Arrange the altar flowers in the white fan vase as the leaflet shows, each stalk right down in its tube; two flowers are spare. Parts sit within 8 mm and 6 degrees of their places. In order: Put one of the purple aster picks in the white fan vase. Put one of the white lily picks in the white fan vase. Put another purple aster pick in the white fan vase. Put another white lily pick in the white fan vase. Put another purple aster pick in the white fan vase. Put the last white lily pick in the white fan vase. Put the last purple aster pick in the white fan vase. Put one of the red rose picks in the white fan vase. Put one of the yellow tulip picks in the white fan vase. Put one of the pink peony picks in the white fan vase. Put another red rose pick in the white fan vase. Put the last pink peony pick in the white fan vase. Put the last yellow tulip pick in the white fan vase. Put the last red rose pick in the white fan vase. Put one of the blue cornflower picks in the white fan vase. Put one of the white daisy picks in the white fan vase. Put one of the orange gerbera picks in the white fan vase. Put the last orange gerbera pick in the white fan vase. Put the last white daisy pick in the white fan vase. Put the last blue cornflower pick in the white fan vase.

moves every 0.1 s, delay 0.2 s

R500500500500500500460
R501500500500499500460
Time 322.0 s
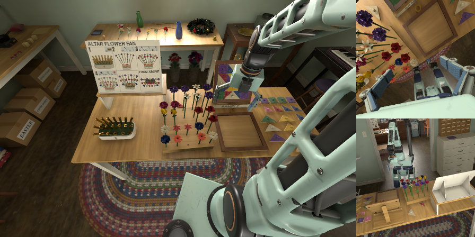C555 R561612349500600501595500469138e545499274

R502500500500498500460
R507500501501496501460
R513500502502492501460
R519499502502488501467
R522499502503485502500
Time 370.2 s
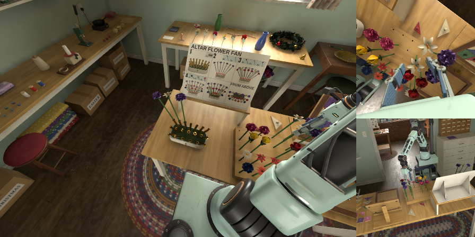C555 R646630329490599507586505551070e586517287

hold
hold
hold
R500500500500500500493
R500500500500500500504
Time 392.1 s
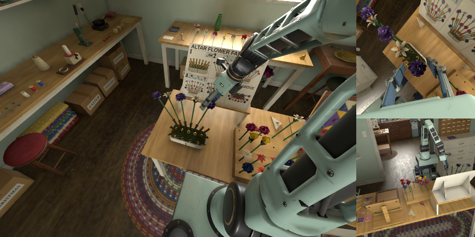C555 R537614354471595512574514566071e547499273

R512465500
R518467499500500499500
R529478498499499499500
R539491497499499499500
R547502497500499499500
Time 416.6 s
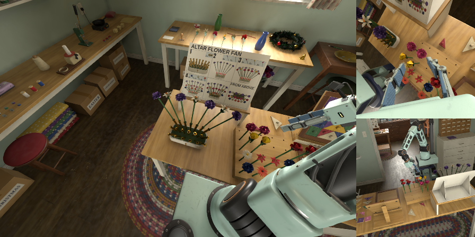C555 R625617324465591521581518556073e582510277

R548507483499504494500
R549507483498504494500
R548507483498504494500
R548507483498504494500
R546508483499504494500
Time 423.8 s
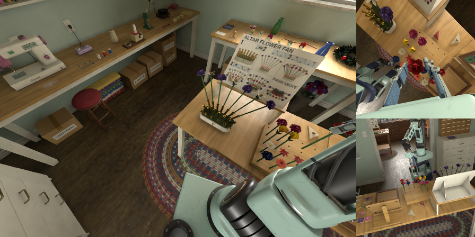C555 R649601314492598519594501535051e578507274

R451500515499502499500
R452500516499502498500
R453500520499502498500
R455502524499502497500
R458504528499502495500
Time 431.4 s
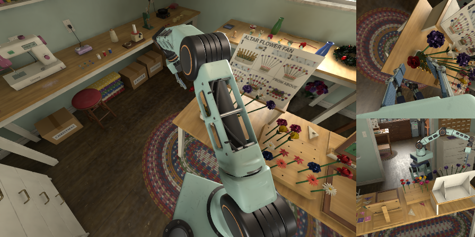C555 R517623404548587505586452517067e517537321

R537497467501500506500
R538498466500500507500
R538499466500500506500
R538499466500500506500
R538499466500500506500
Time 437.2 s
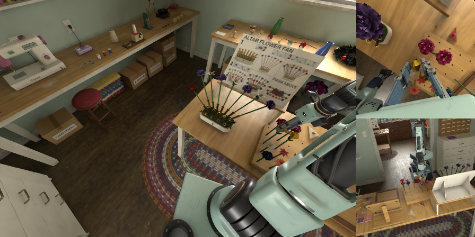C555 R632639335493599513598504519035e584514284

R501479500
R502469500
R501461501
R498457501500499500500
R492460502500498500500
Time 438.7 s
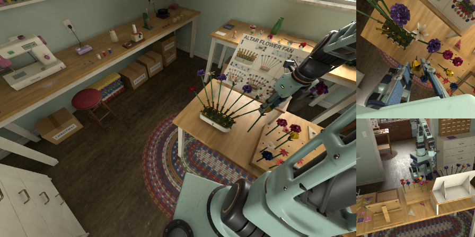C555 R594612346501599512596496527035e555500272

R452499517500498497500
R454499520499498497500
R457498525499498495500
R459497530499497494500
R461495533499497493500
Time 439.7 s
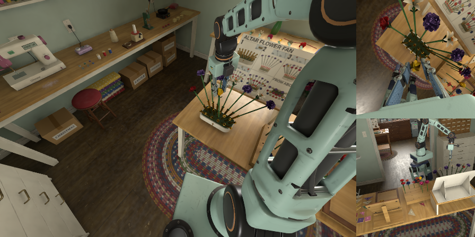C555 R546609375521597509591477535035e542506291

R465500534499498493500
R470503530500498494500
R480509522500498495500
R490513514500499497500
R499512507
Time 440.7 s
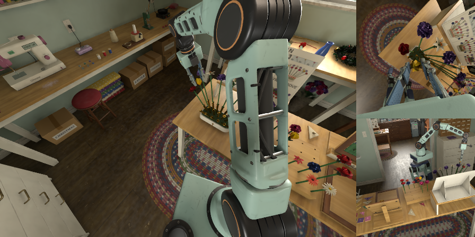C555 R527614395536593508585464539035e530521311

hold
R500501500500501499500
R500503500
R501507499
R503509499
R504510499
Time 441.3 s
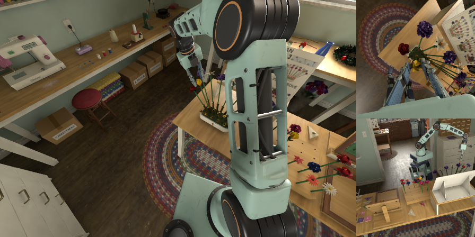C555 R527615395537593507585463538035e529522312

R505511499499500500500
R506513499
R507515500
R508517499
R508517499
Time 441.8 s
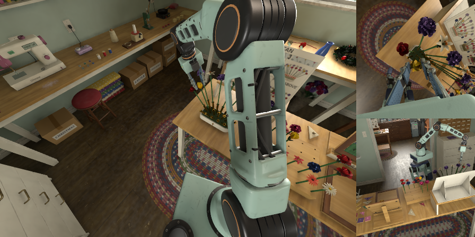C555 R529622394537593507585464539035e530523313

R507515499
R505511499
R503506499
R502505499
hold
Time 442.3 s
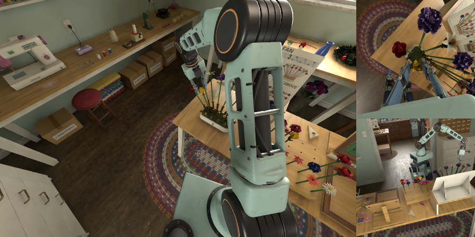C555 R533629394537593507585464538035e531524315

hold
R502505499500500500518
hold
hold
R500499501
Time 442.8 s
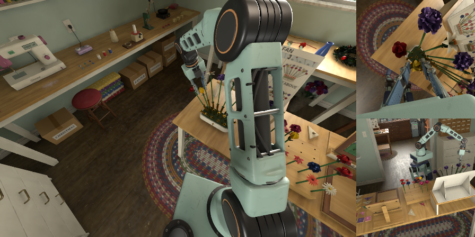C555 R533630394537593507585463538041e531525315

hold
hold
hold
hold
R498497500
R497493500
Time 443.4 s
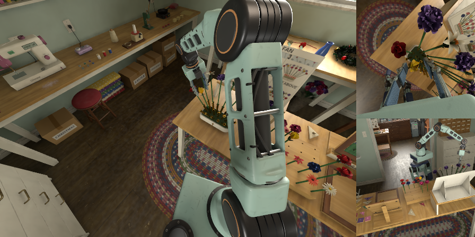C555 R533630394537593507585463538053e531525315

R492483501
R488472501
R489466499500499501500
R496465495500499501519
R511471488500499502500
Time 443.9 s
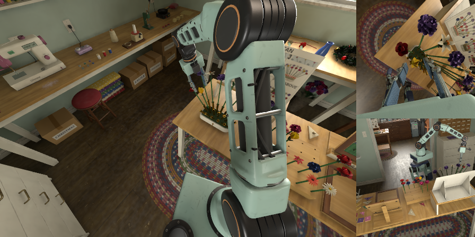C555 R529619394536593508585464539053e530521311

R524478482500498504500
R535484477500497505500
R539487474500497505500
R541488473500497505500
R541487473500497506500
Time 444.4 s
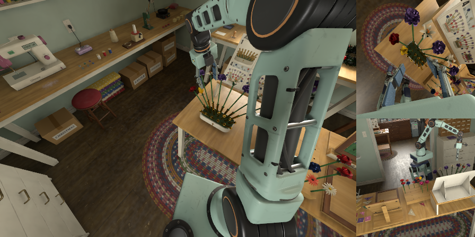C555 R543607384529595510585469543072e539509297

R542487473500497506500
R541488474500497505500
R541488473500497505500
R541488473500497505500
R542488473500497505500
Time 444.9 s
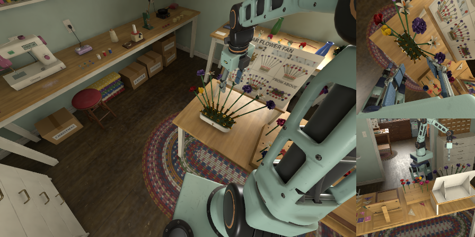C555 R566600369518598512585478548072e547501278

R541488473500496505500
R541488474500496505500
R541490474500497505500
R542496478500497505500
R541503483500497505500
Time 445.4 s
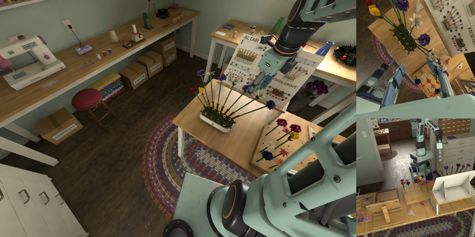C555 R589594354507599514583486553072e551498267

R541514490500497505500
R541523496500496505500
R542528499500496505500
R541530499500497505500
R541531499501497504500
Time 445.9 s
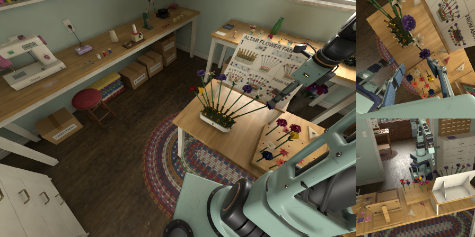C555 R612602349496599515580495559072e563502275

R541530500501497504500
R540530500501497504500
R539530500501497504500
R533528500501498504500
R525525500501498503500
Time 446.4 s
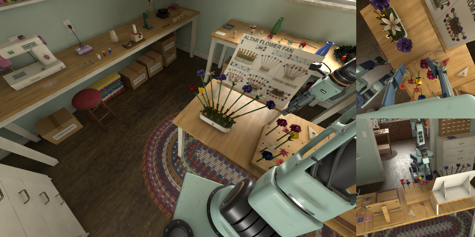C555 R634619349485598514577502564072e585515285

R515519500
R507512500501500500500
R502506500
hold
hold
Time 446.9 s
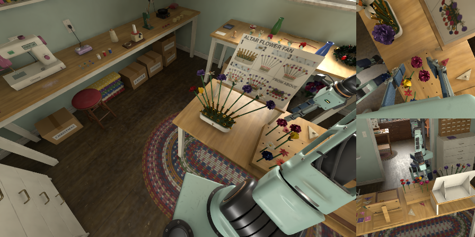C555 R642628349482597515575504566072e593523288

hold
R500503500
R500508500
R500515499
R500521499
R500524499
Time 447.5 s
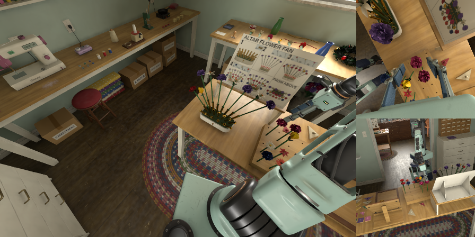C555 R642631349482597515575504566072e594524289

R499524500
R499520500
R499515500
R499509500
R500504500
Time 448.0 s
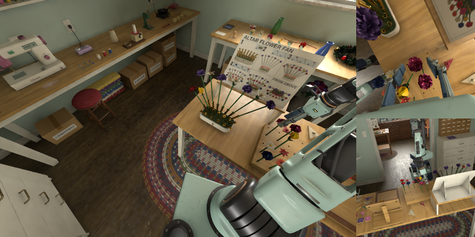C555 R642643348482597515575504566072e598529291

R500501500
hold
R500500500500500500472
hold
hold
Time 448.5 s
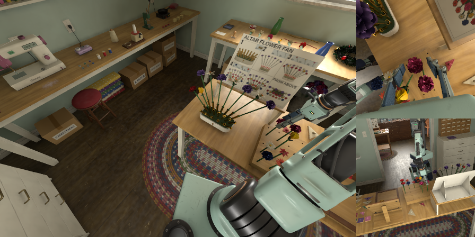C555 R642645348482597515575504566072e598529291

hold
hold
hold
hold
R500500500500500500493
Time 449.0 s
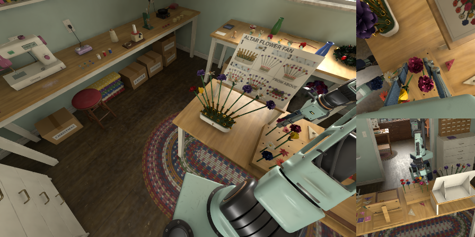C555 R642645348482597515575504566050e598529291

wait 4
R501498500
R501495500
R501487500
R501477500
R502466500
R501460500500501499500
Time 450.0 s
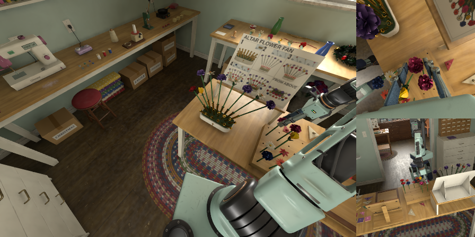C555 R642641348482597515575504566050e597528290

R498457498500502500500
R491460494500503500500
R479473489500503500500
R467484484500503500500
R458493480499504499500
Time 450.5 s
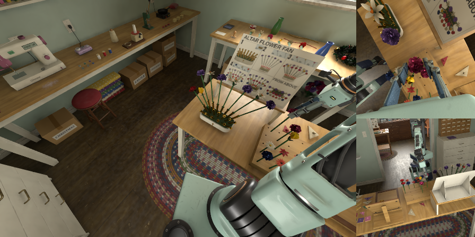C555 R638619346484597516578503562050e587516283

R455497479499504499500
R453499484500503499500
R453498492500503499500
R454496506500504498500
R456495518500504496500
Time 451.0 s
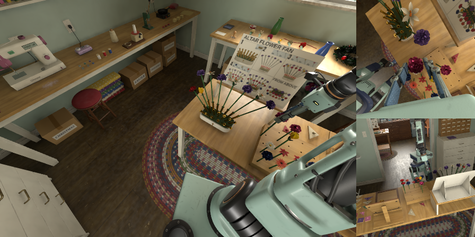C555 R616617337488598518582500557050e572505274

R456495525501503496500
R456494527501503496500
R457494528501504495500
R456495530502504495500
R456495530502503495500
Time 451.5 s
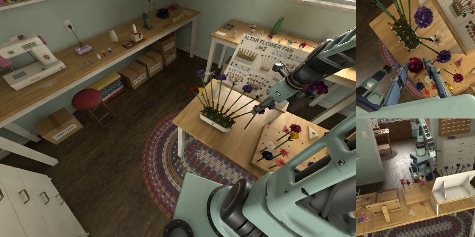C555 R589614350498598520586492550050e555499270

R457495529502503496500
R457495529502504496500
R457495529502504495500
R457495529502504495500
R458496529502504495500
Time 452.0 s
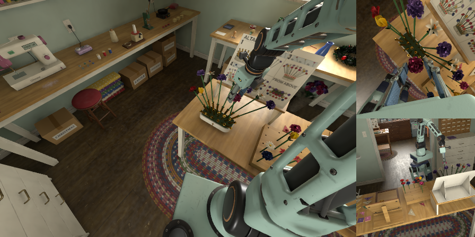C555 R564611366509597523588481544050e548500274

R461498528502503496500
R464501526502503496500
R474507521501503497500
R486512514501502498500
R496513507
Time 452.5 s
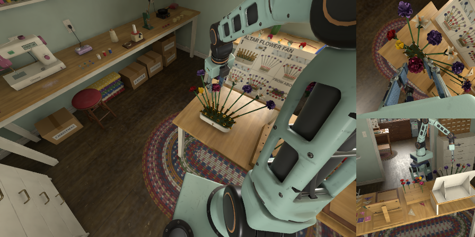C555 R544611380519595524589473537050e542504287

R500510502
R502506500
R502503500
hold
hold
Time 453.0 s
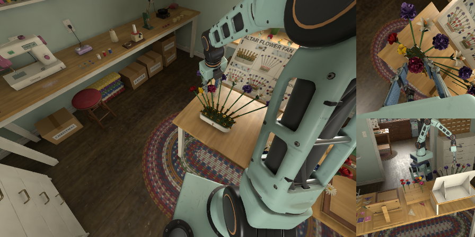C555 R543616382519595525589472537050e541505290

R500500500
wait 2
R500501500
R501503500499500499500
R502506500
R503509501
R504511500
R504511500
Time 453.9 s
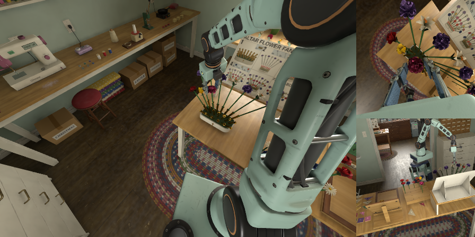C555 R544618382520595524589472537050e541506292

R504513501
R504516501
R505518501
R505518501
R504515501
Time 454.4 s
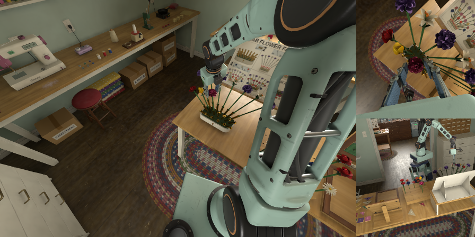C555 R546626383520595524589472537050e542509296

R504511501
R502507500
R501504500
R501505500
hold
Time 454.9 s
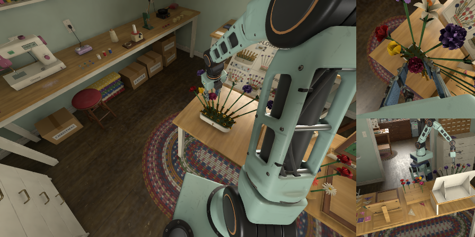C555 R548631384520595524589472537050e542510299

hold
R502505500500500500518
hold
hold
hold
hold
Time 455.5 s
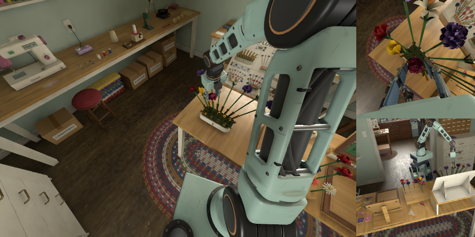C555 R548632383520595524589472537058e542510299

hold
hold
hold
R499496500
R498492499
R496483497
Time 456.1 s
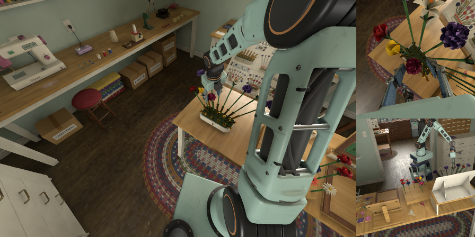C555 R548632383520595524589472537069e542510298

R496475494499501500500
R501475485499502501500
R510480476500502502504
R519488466500503502500
R525496459499504503500
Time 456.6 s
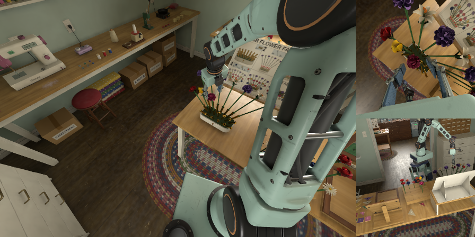C555 R548622378520595524589473535069e543504288

R529500457499504503500
R530501457499504503500
R530501455498504503500
R530501456498504503500
R532502459499505503500
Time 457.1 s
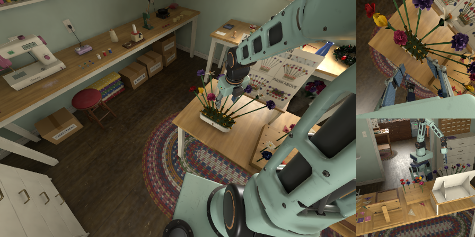C555 R563620356516596522593478529073e545498269

R535502462499505503500
R540501467498504503500
R543501472498504502500
R546502474498504502500
R546502475499504503500
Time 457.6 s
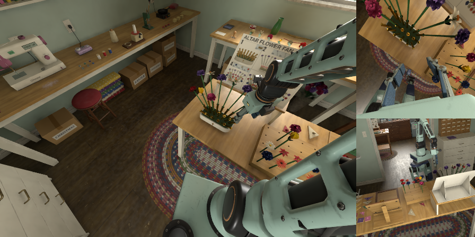C555 R583620335512597520596484522073e547497260

R547501475499504503500
R547501475499504502500
R548502475499505502500
R548502475499505502500
R547501475499504502500
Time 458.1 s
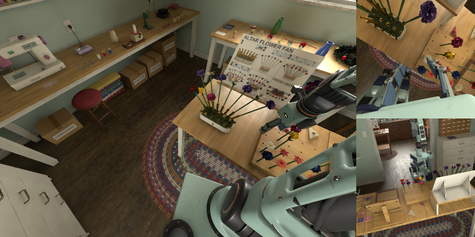C555 R609621321508598517598490514072e554498263

R546501475499504502500
R547502475499505502500
R548502475499504502500
R548501476500504502500
R547501476500504502500
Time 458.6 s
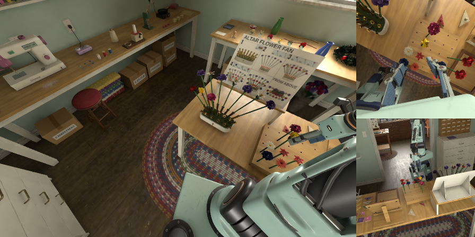C555 R635622307504599515600495506073e569502268

R546502475499505502500
R547502475499505502500
R547502476499504502500
R545502476499504502500
R538504479500503502500
